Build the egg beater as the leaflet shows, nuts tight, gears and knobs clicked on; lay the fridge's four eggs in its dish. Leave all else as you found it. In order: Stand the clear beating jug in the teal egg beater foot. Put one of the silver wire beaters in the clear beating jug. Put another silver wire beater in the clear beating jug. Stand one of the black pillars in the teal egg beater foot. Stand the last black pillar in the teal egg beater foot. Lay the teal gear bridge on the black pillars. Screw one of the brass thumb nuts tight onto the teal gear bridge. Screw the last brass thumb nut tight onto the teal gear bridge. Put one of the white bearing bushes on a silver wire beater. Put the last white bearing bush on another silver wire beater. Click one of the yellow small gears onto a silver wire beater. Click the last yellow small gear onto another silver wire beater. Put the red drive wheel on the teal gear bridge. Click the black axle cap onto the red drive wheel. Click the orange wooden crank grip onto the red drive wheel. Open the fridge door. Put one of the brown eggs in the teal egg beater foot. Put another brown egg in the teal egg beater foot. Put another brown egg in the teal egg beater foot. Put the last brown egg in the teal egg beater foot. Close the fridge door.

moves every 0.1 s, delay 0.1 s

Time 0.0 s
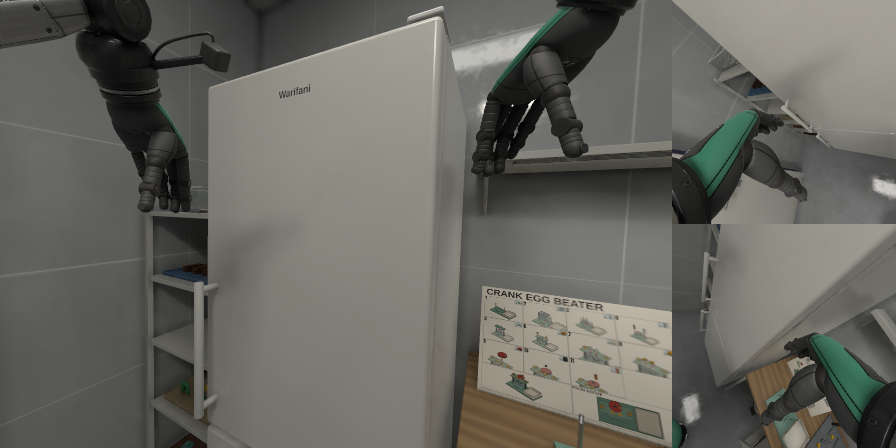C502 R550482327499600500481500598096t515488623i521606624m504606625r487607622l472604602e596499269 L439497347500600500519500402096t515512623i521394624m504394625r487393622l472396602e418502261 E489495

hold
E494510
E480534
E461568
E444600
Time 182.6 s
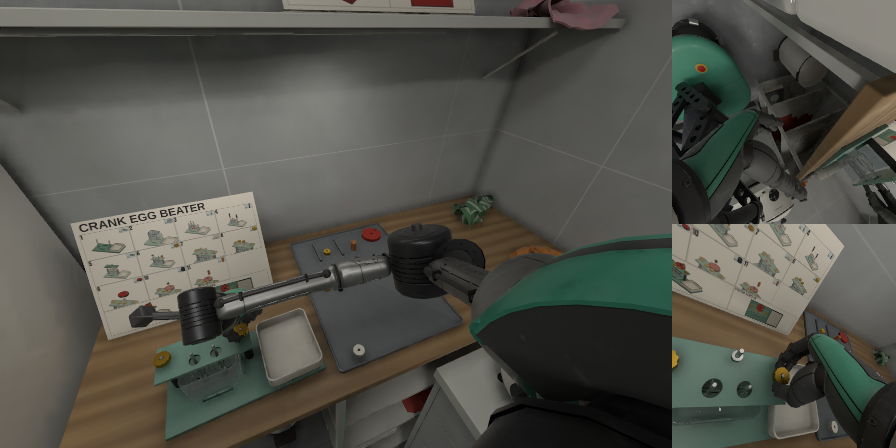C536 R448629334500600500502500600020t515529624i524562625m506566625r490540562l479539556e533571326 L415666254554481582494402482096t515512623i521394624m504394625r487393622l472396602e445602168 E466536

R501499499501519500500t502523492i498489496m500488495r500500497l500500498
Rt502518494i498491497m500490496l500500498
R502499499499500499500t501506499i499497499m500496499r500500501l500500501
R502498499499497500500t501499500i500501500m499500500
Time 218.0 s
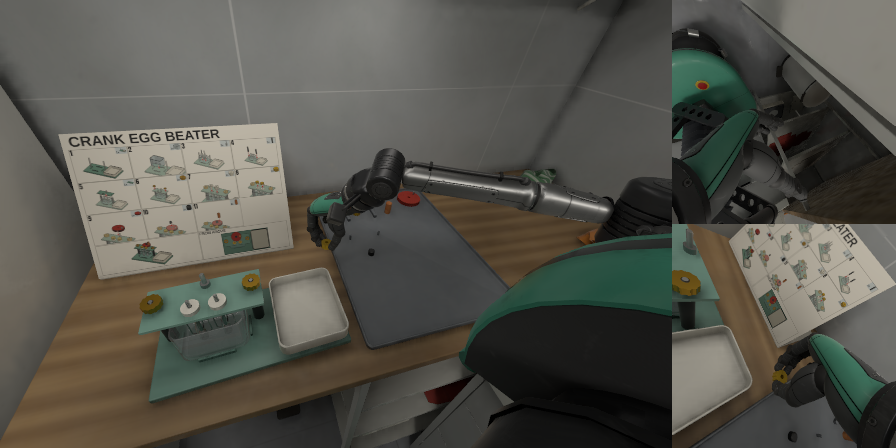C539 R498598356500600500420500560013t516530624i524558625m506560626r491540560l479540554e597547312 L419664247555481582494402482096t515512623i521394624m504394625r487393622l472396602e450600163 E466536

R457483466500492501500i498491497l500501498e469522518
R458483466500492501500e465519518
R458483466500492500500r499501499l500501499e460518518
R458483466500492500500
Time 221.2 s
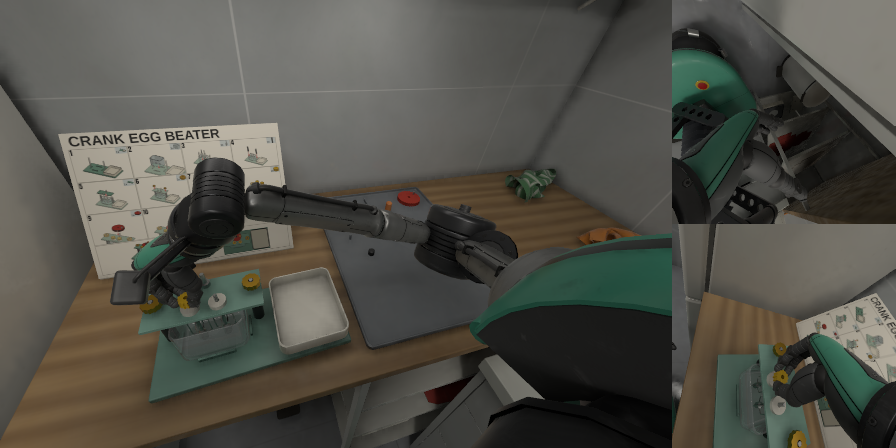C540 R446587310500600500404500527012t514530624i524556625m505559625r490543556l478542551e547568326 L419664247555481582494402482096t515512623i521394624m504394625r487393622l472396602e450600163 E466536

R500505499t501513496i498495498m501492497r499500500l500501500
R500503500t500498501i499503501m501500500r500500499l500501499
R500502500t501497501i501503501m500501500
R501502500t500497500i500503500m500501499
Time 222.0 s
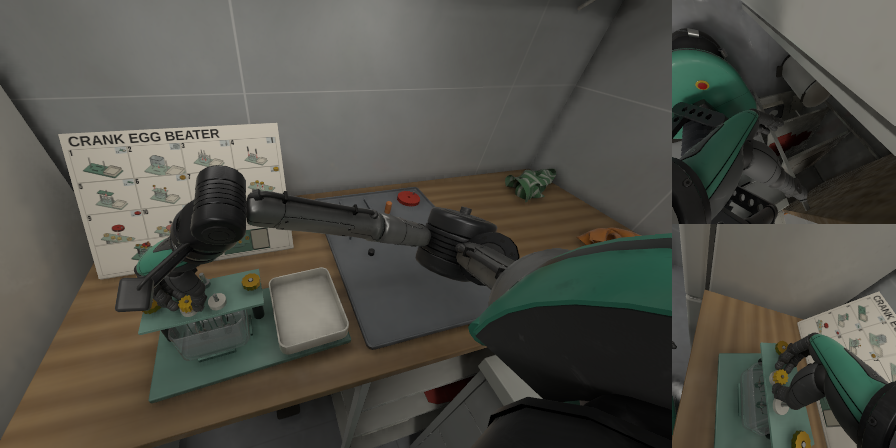C540 R446589310500600500404500527023t514525624i524562625m505565625r490543556l478542551e548568325 L419664247555481582494402482096t515512623i521394624m504394625r487393622l472396602e450600163 E466536

R501489500t501506500i500497500m501495500
R502494500t501507500
Ri499497500m500495500
R501500501t500504500
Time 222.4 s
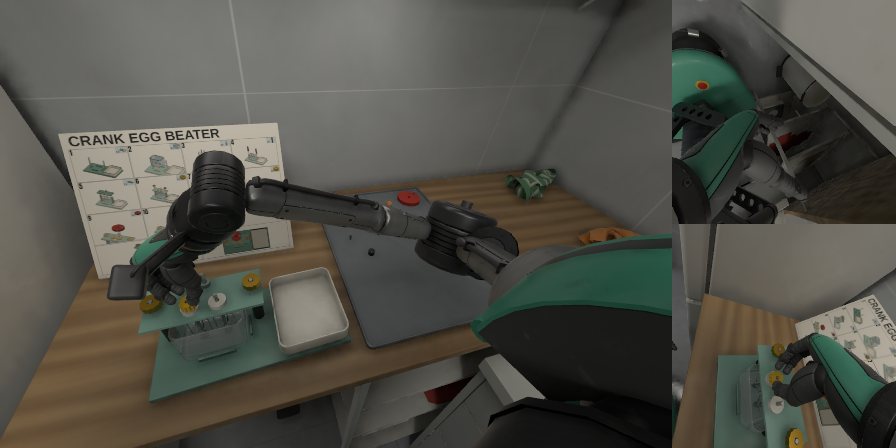C540 R447585310500600500404500528015t515531624i524561625m506561625r490540566l479539560e548566326 L419664247555481582494402482096t515512623i521394624m504394625r487393622l472396602e451600163 E466536

R500502500t500503500
R500502500t500501500i500501500
R500504500t501511496i499495498m500494497r500501499l500500499
R500505500t500501500i500499500m501500500r500501500l500499500
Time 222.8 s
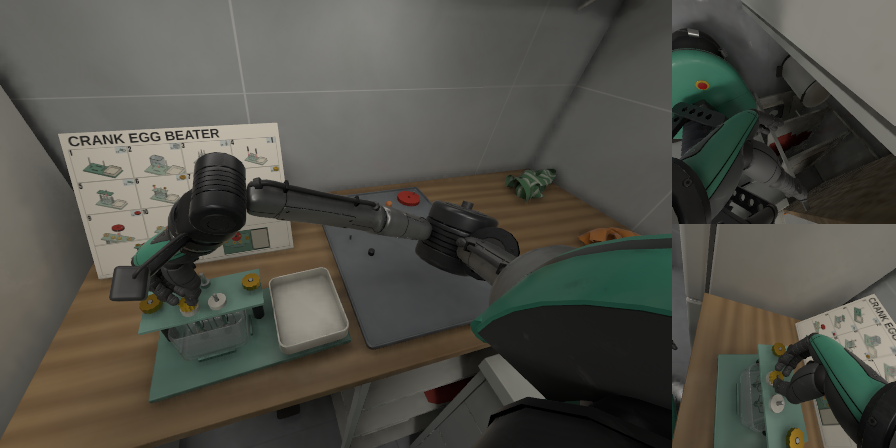C540 R447586310500600500404500527009t515534624i523559625m506558625r490540566l479539560e548566326 L419664247555481582494402482096t515512623i521394624m504394625r487393622l472396602e451600163 E466536

R500508500t500508498i500497499m500496499l500500499
R501511500t502519492i499491497m499491496r500500498l500501498
R501516500t504533482i497483492m499485491r500500497l501500497
R501519501t503525486i497486494m499489494l501501497
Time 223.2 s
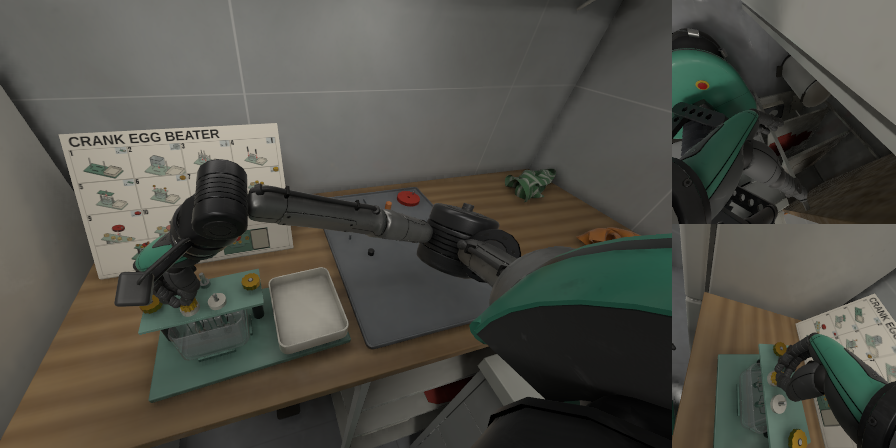C539 R447588311499600500404499527000t516545620i523555624m505551622r490541564l478540558e548567326 L419664247555481582494402481096t515512623i521394624m504394625r487393622l472396602e450600164 E466536

R501519501t502516493i498490496m501495498r500500497
Rt502507497i498493497m502503502r500500497l501501498
Rt501499501i499497499m502506504l500500498
Rt500495502i499499500m501507503r500500497l500500498
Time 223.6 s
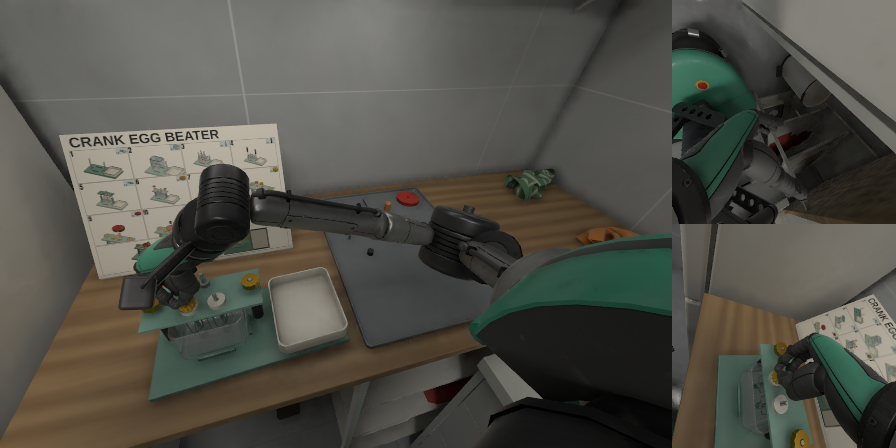C539 R446588311498600500404498527000t516547620i524556624m505547620r490541561l479540555e548568326 L419664247555481582494402481096t515512623i521394624m504394625r487393622l472396602e450600164 E466536

Rt499488504i500502501m501510505l500500498
R500521502t499492503i500500501m501508504r499501499l500501499
R500523502t500497502i499498500m500505504
Rt500506499i498494498m500501501
Rt502515494i498490496m500497499r500501499
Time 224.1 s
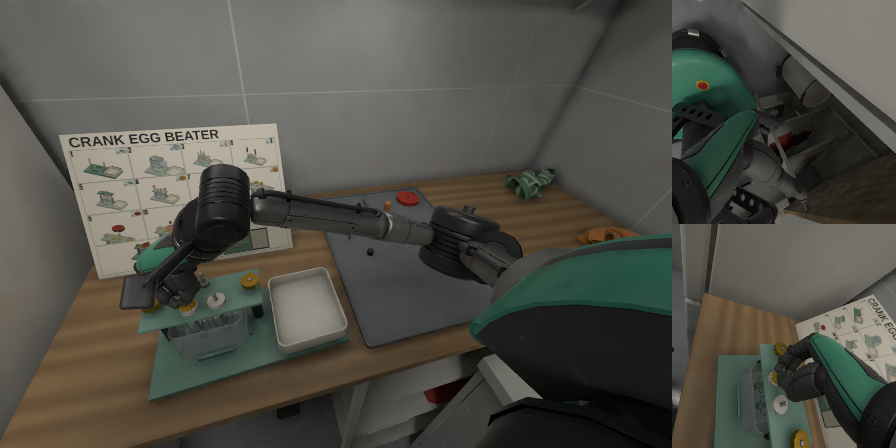C539 R446588311497600501404497527000t516546619i524556624m505548620r490541559l478541553e548568326 L419664247555481582494402481096t515512623i521394624m504394625r487393622l472396602e450600164 E466536

Rt502514494r500501498l500500499
Rt502512495i498490496m500498499
R500521502t501508497i498493497m500501501r500501498l500500498
R500510502t500504499i498494498m500503502l500501499
R500496502t500502500i498495499m500504502
R500479502500501498500t500496502i499500500m501508503r500500502l500499501
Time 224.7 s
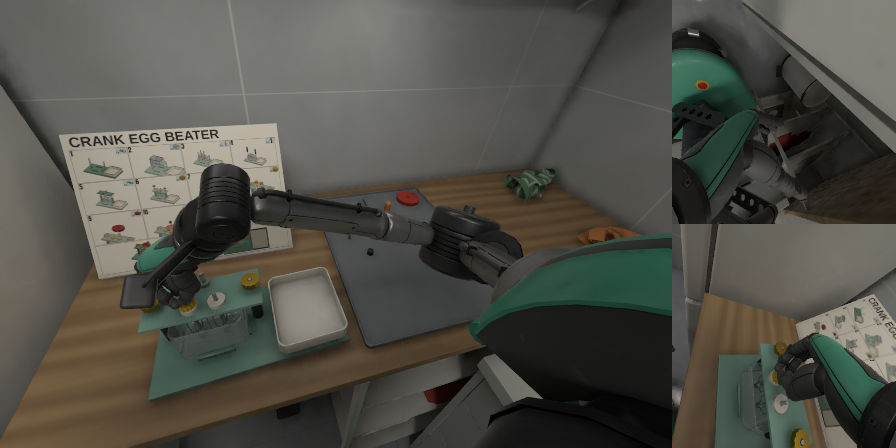C539 R446588311498600500404498527000t516547619i524556624m505547620r490542556l478541551e548568326 L419664247555481582494402481096t515512623i521394624m504394625r487393622l472396602e450600164 E466536

R503466505500502499500t499484504i500509501m501517504r500499504l501498505
R515475518500504500500t498476504i501516501m501522504r500499506l501498507
R526493534500506500500t498479503m500517502r500499504l501499506
R533507544500507500500t499488501i500508500l500499504
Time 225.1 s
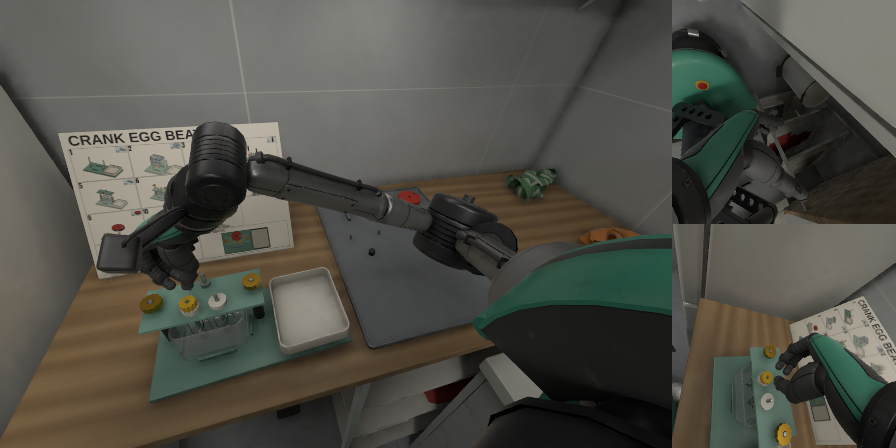C540 R449578313500600500405500530016t516533624i524564625m506564625r490542560l478540556e549564328 L419664247555481582494402482096t515512623i521394624m504394625r487393622l472396602e451600163 E466536

R534512546500507500500r500500502l500500502e544492495
R534514546500507499500r500500502
R534514545500507499500r500500502
R534514544500506500500r500500502
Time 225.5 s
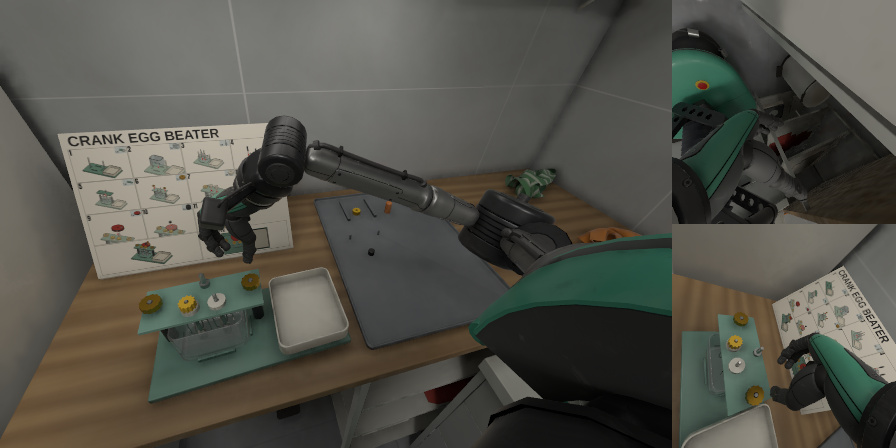C540 R463582332500600500408500540036t515522624i524572625m506573625r490541564l478539560e566561325 L419664247555481582494402482096t515512623i521394624m504394625r487393622l472396602e450600163 E466536

R534514545501506500500
R533514546501507500500r500499501
R533514546500507500500r500499501
R534514545500506500500
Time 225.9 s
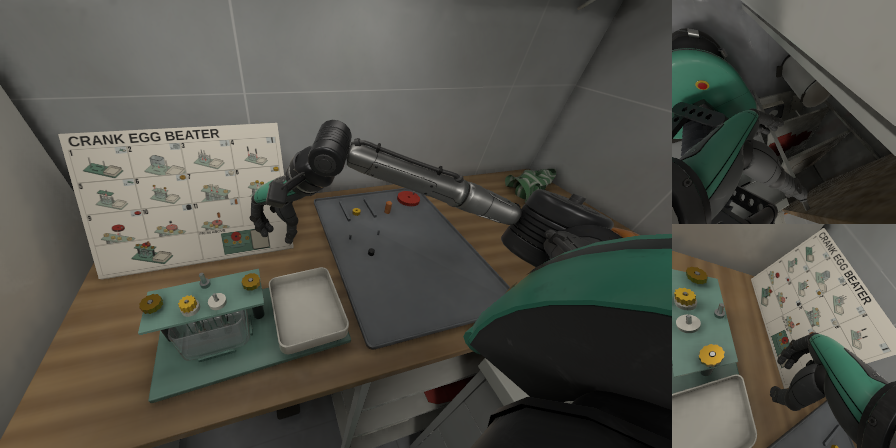C540 R477588351500600500412500548036t515521625i524572625m506573625r490541566l478539560e579558321 L419664247555481582494402482096t515512623i521394624m504394625r487393622l472396602e450600163 E466536

R534514545500506500500
R533514545500507500500
R533514545500507499500
R534514545501507499500
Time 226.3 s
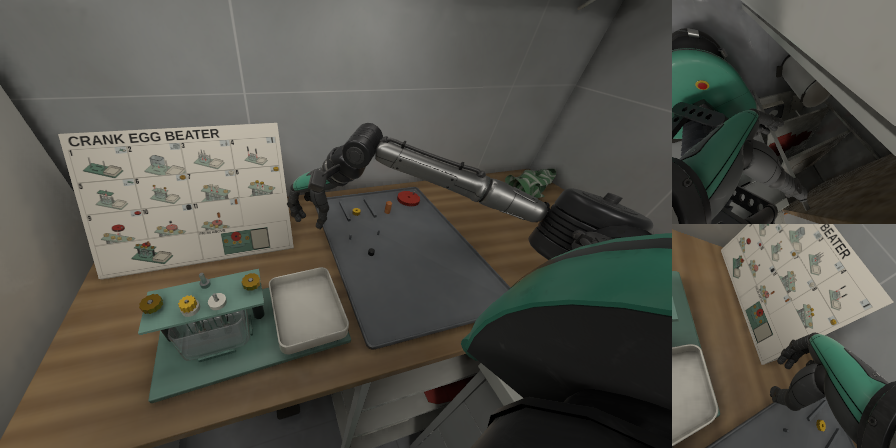C540 R491594370500600499417500556036t515521625i524572625m506573625r490540566l478539560e586555318 L419664247555481582494402482096t515512623i521394624m504394625r487393622l472396602e450600163 E466536

R534513545501506500500
R534513545501506500500e499499501
R533514544500507500500e494501504
R532513544500507500500e491503505
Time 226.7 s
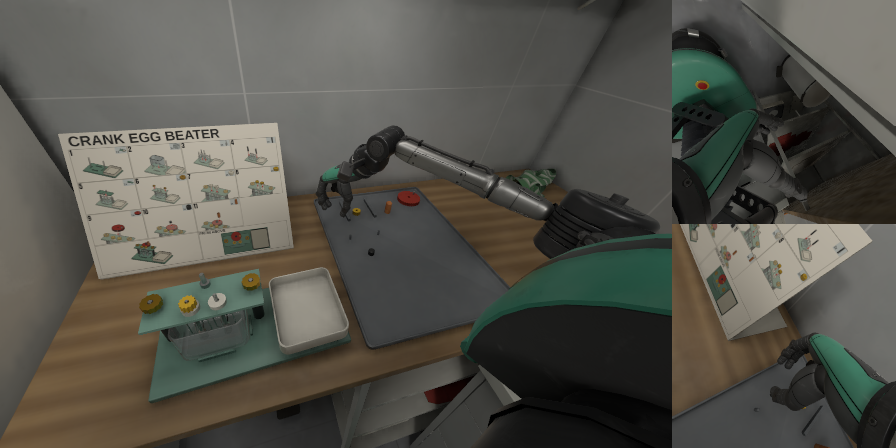C540 R505600389500600499423500563036t515521625i524572625m506573625r490540566l478539560e586555318 L419664247555481582494402482096t515512623i521394624m504394625r487393622l472396602e450600163 E466536

R530513541500506500500
R525510534501505500500
R519508526501504499500
R511504514
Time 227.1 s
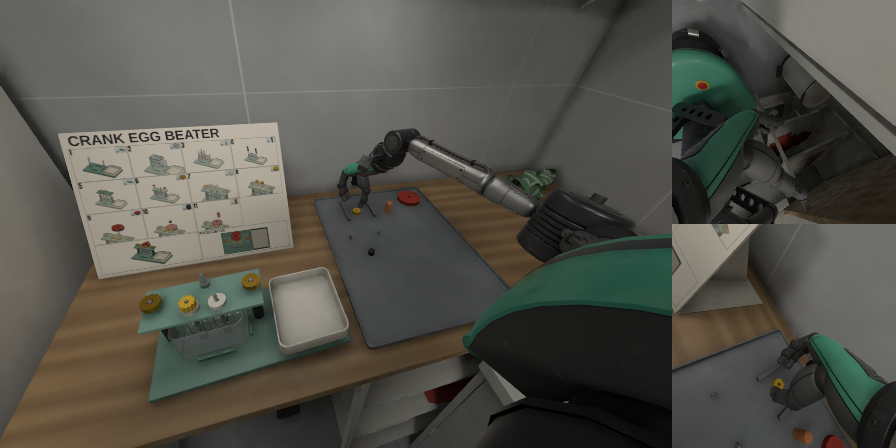C540 R517605406500600499429501570036t515521625i524572625m506573625r490540566l478539560e582557320 L419664247555481582494402482096t515512623i521394624m504394625r487393622l472396602e451600163 E466536

R503501505
hold
hold
hold
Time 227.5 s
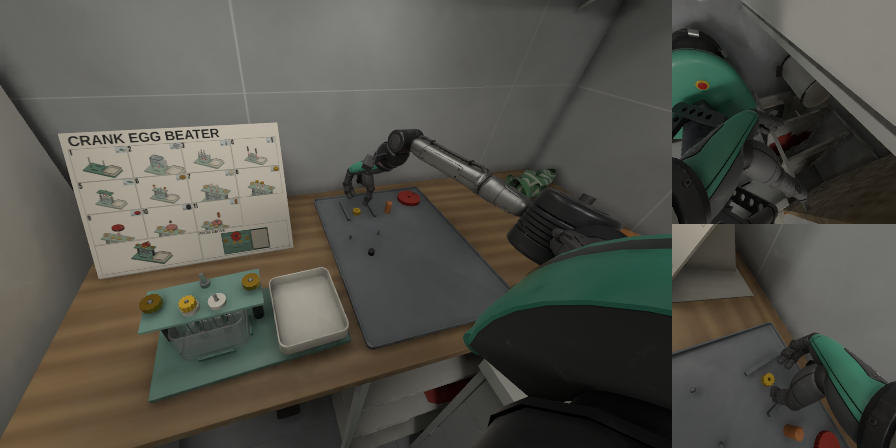C540 R520606410500600499430501571036t515521625i524572625m506573625r490540566l478539560e580557321 L419664247555481582494402482096t515512623i521394624m504394625r487393622l472396602e451600163 E466536

R500510500
R499520500
R499526500
R499524500t500503500i500498500m500497500
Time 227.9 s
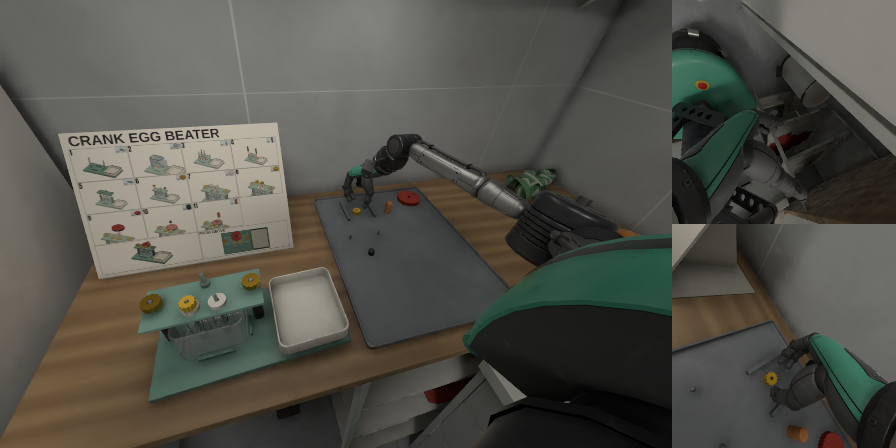C540 R520610410501600500430501571036t515521625i524572625m506573625r490540566l478539560e579559321 L419664247555481582494402482096t515512623i521394624m504394625r487393622l472396602e451600163 E466536

R500516500t500506500i500496500m500495500
R500507500i500496500m500495500
Rt500505500i500496500m500495500
R500503499500500500500t500505500i500495500m500495500
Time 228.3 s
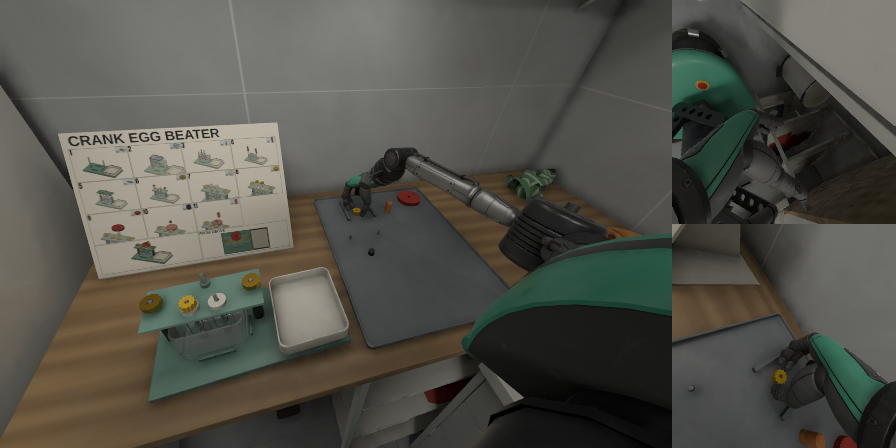C540 R520616410500600500430500571028t515526625i524569625m506568625r490540566l478539560e578561321 L419664247555481582494402482096t515512623i521394624m504394625r487393622l472396602e451600163 E466536

R500504499t500505500i500495500m500495500
Rt500506500i500495500m500495500
R500505500t500506500i500495500m500495500
Rt501507499i500495500m500495500
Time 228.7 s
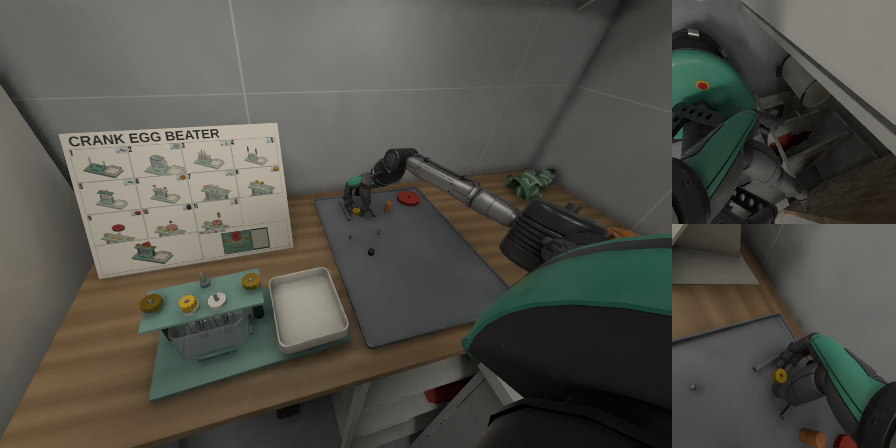C539 R520616410500600500430500571020t514528625i524564625m506562625r490540566l478539560e578561321 L419664247555481582494402481096t515512623i521394624m504394625r487393622l472396602e450600164 E466536

Rt500503499i500495500m500500499
Rt501505499i500499500m500498499
R499503501t501513497i499497499m500495498r500500499l501500499
R500492500t502522494i499494498m500491497r500500497l501500497
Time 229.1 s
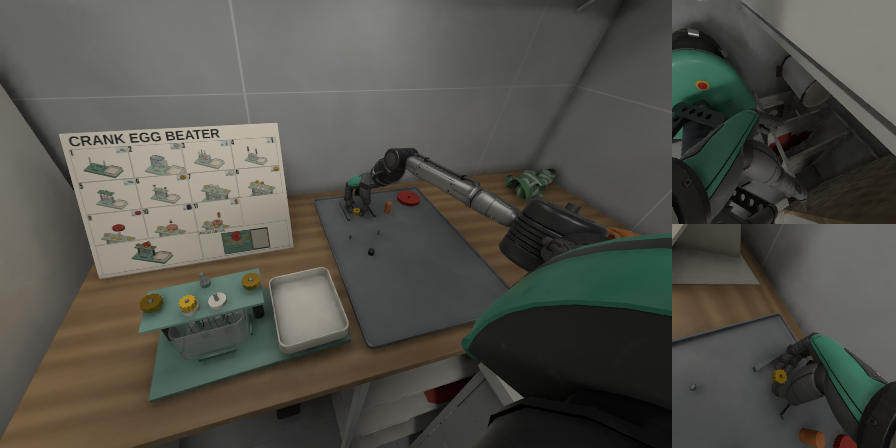C539 R520616410500600500430500571017t515528625i524560626m506561625r490540566l478539560e578561321 L419664247555481582494402481096t515512623i521394624m504394625r487393622l472396602e450600164 E466536

R498480498t503527491i498490496m499489495
R489472485t502524492r500500497l501500497
R479474469i498489496r500500497l500500498
R472480458r500500497l500500498
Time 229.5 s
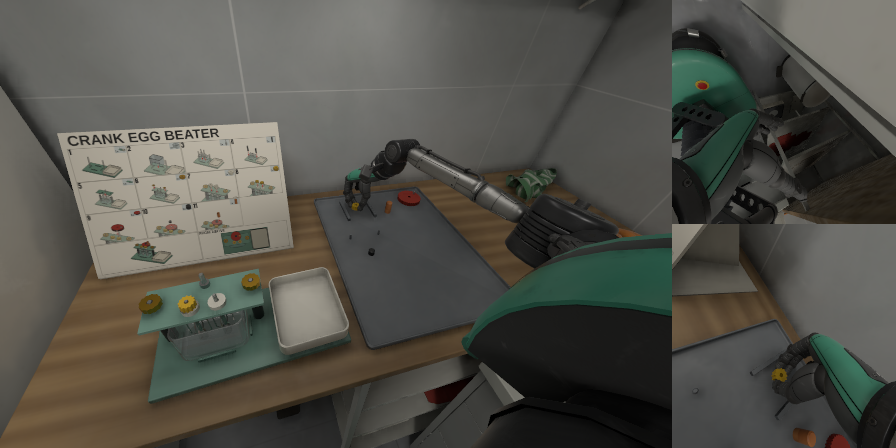C540 R518610407500600500430500571013t515532625i524560626m506560625r490540563l479539557e581559320 L419664247555481582494402482096t515512623i521394624m504394625r487393622l472396602e451600163 E466536

R470484455r500500497l500500498
R469486454
R469486454r500501497l500501498e508492497
R468486454
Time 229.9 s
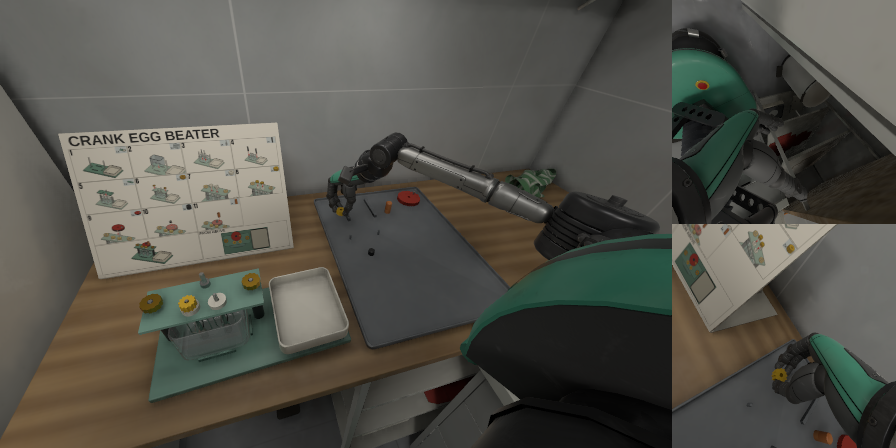C540 R506603390501600500430500571013t515532625i524560625m505560625r490540560l479540554e587555317 L419664247555481582494402482096t515512623i521394624m504394625r487393622l472396602e451600163 E466536

R469485454
R469486454r499501499l500501498
R469486455
R468486454
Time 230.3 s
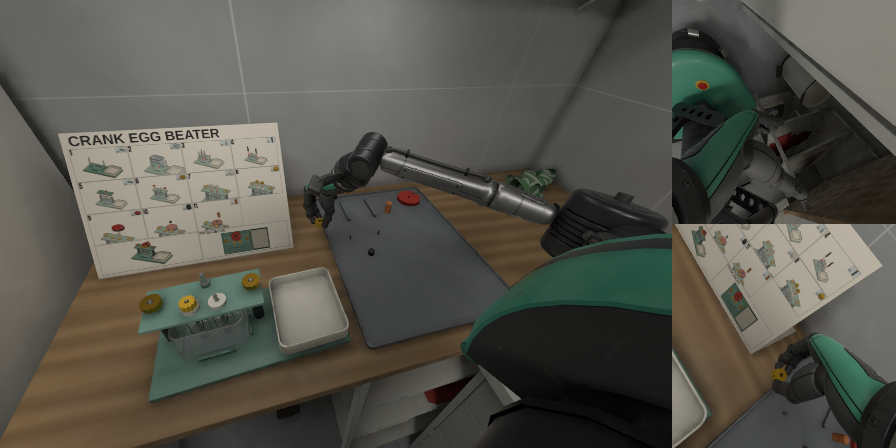C540 R493597370500600500430500571013t515532625i524560625m505560625r490541557l478541552e588554317 L419664247555481582494402482096t515512623i521394624m504394625r487393622l472396602e451600163 E466536

R468486454t501522492i498489496r500501499
R469485454
R469486454
R468486454e468510511
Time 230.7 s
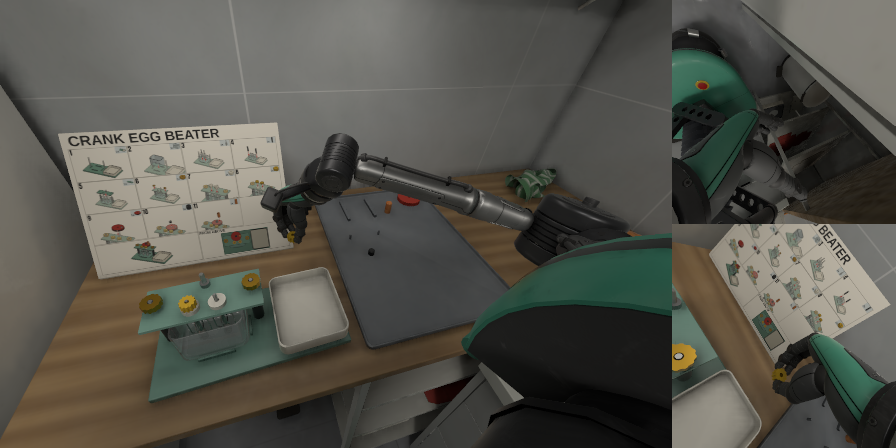C540 R480591351500600500430500571013t515532625i524560625m505560625r490542556l478541551e581559320 L419664247555481582494402482096t515512623i521394624m504394625r487393622l472396602e451600163 E466536

R468486454
R469485454
R469487455
R471487457
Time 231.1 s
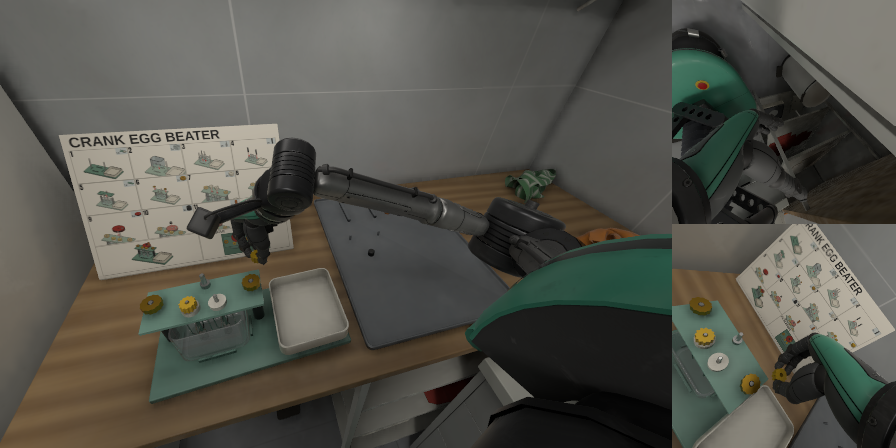C539 R469586334500600500430500571013t515532625i524560625m505560625r490542556l478541551e565564325 L419664247555481582494402482096t515512623i521394624m504394625r487393622l472396602e450600164 E466536

R474490463
R483499475
R492509488
R499509497
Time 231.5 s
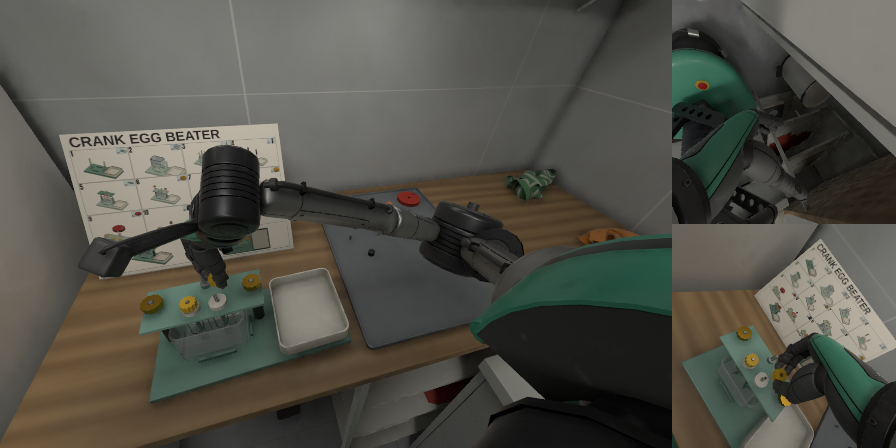C539 R457582317501600500430500571013t515532625i524560625m505560625r490542556l478541551e549567326 L419664247554481582494402482096t515512623i521394624m504394625r487393622l472396602e451600164 E466536

hold
R500500500500500501500
hold
R500500500
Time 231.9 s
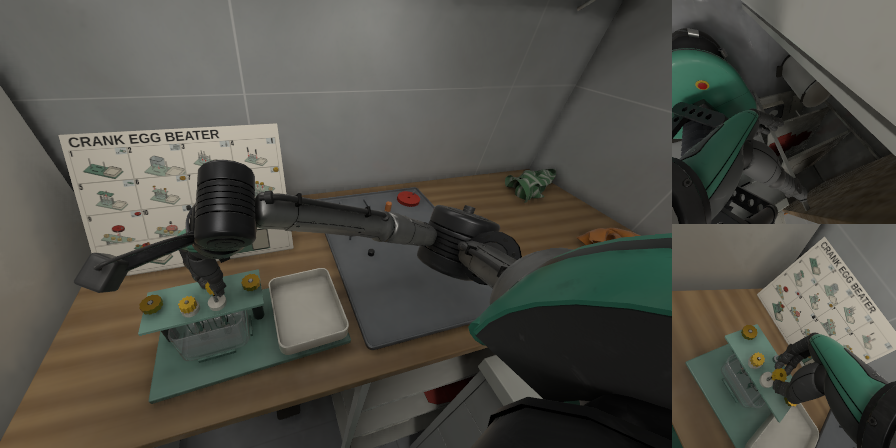C539 R456584316500600500430500571013t515532625i524560625m505560625r490542556l478541551e549568325 L419664247555481582494402482096t515512623i521394624m504394625r487393622l472396602e450600163 E466536

Rt501522492i497488495r500501499
hold
hold
R500501497
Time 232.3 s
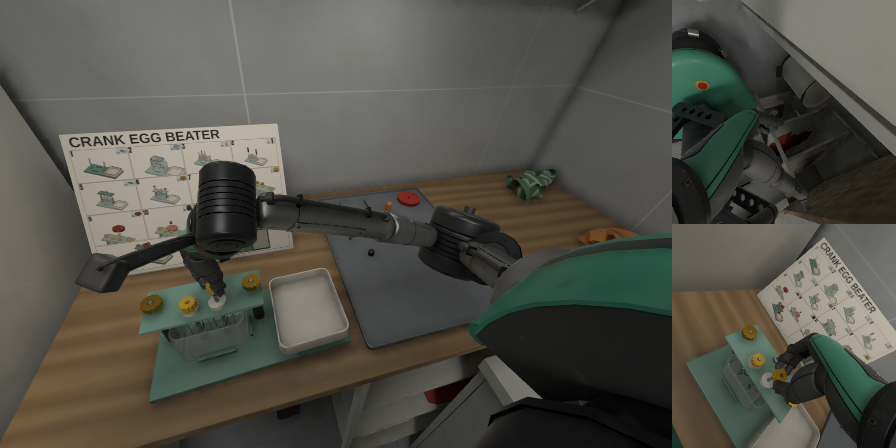C539 R456585316500600500430500571013t514532625i523560625m505560625r490543556l478541551e549568325 L419664247555481582494402482096t515512623i521394624m504394625r487393622l472396602e450600164 E466536

R500502495
R500502494
R500502496
R500503499
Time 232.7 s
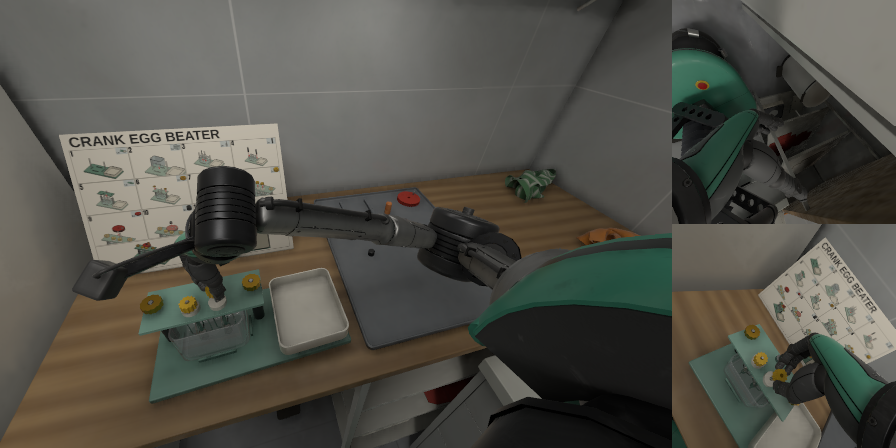C539 R456585314500600500430500571013t514532625i523560625m505560625r490543556l478541551e549568325 L419664247555481582494402482096t515512623i521394624m504394625r487393622l472396602e450600164 E466536

R500504502
R501505503
R501504501
R500502500
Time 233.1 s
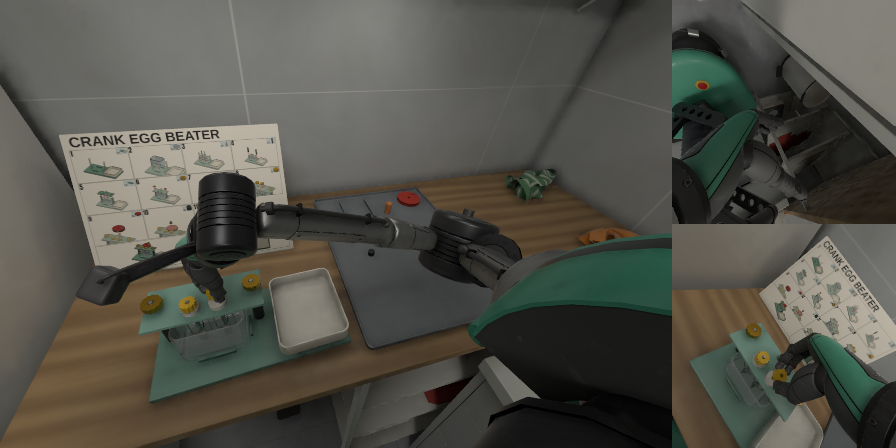C539 R456587314500600500430500571013t514532625i523560625m505560625r490543556l478541551e549569325 L419664247555481582494402482096t515512623i521394624m504394625r487393622l472396602e450600164 E466536

hold
hold
R500500500
Rt502528489i498486495m500486494r500500501
R500503500t505544476i497478490m500478488l500500501
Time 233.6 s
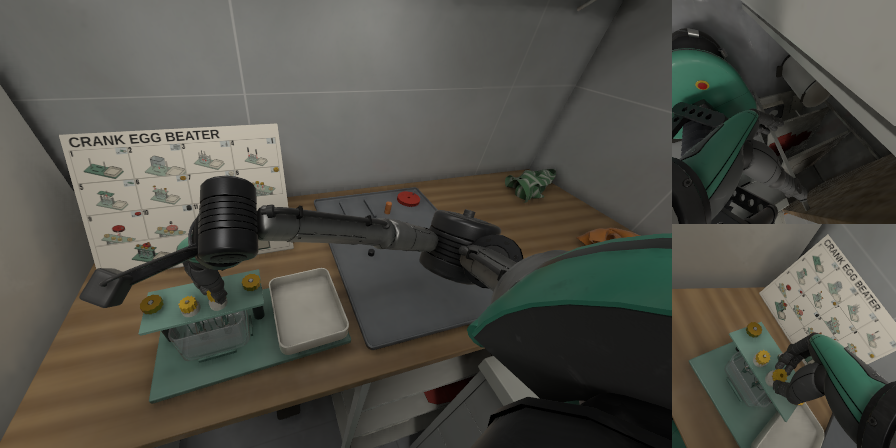C539 R456588314500600500430500571013t514532625i523560625m505560625r490543556l478541551e550569325 L419664247555481582494402482096t515512623i521394624m504394625r487393622l472396602e450600164 E466536

R500505499t505541479i497479491m500480489
R500505499t502514496i497493498m501494497r500500499l501500500
R500503500t504495502i495501500m502504501l500500499
R499502501t506490503i494500499m502511504
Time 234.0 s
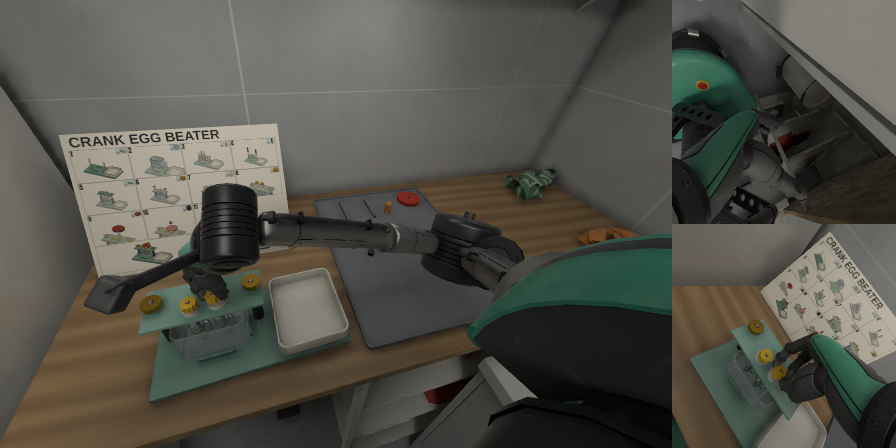C539 R457589314500600500430500571003t509539622i529564626m504551621r490543556l478541551e550570325 L419664247555481582494402482096t515512623i521394624m504394625r487393622l472396602e450600164 E466536

Rt503491501i496497498m500512504
Rt502496500i498500499m501507501
R500498500t501494500i499504500m501506501r500500502l501500501
R500492500t502496500i499505500r500499504l501499503
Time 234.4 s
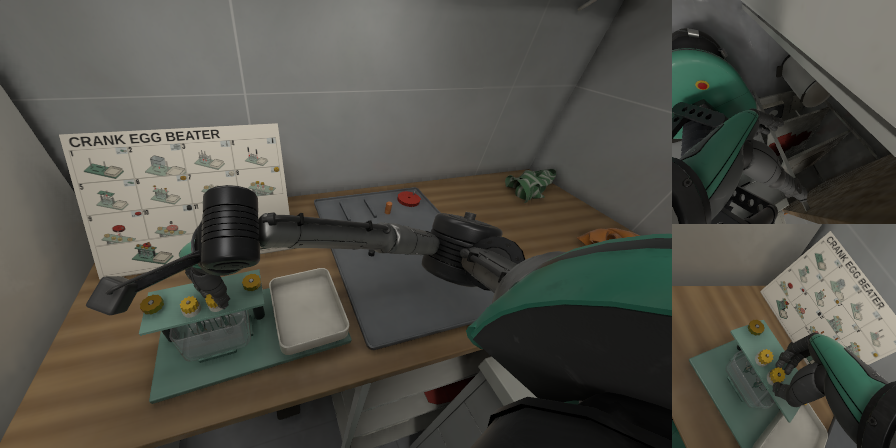C539 R457590314500600500430500571020t514528624i524563625m505563625r490543556l478541551e551570324 L419664247554481582494402482096t515512623i521394624m504394625r487393622l472396602e451600163 E466536

R500487500t501505500i500498500m501497500r500498510l501498509e495493504
R499489499m501494500
R499494499t500507500i501494501
R500498499t500506500m500496500
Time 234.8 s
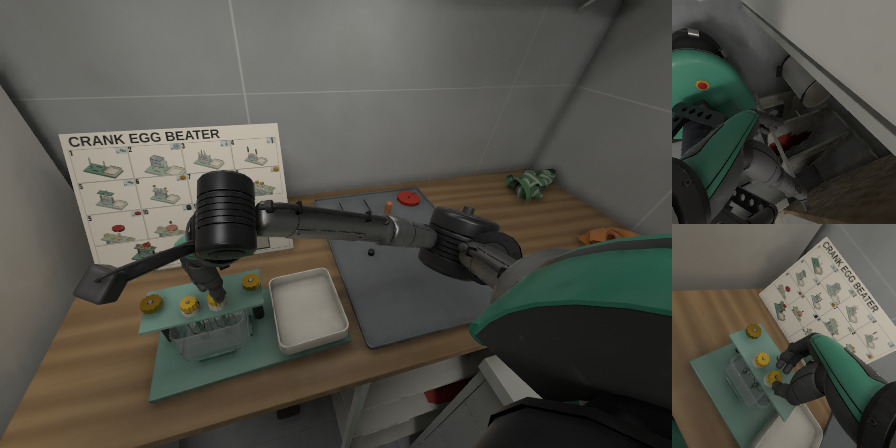C540 R456586314500600500430500571016t515531625i523563625m506561626r490541565l479539559e549568325 L419664247555481582494402482096t515512623i521394624m504394625r487393622l472396602e450600163 E466536

Rt500504500i500495500
R501502500t501513496i499493498m499492497r500500499l500500499
R500503500t500501500i500498500m500499500r500499500l500499500
R500504500
